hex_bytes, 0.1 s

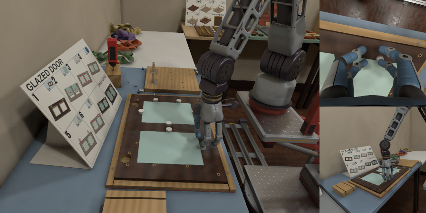R 182 491 607, 6 100 0, 20 -1 -98, 28, tips 19 -22 147, 18 22 146, -18 21 145, -18 -21 146. Base. Camera 1356, 3 53 85, 100 -5 0

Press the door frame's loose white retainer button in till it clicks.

8087F57CA800800800C6980080080080080080080081180C800800800800800800
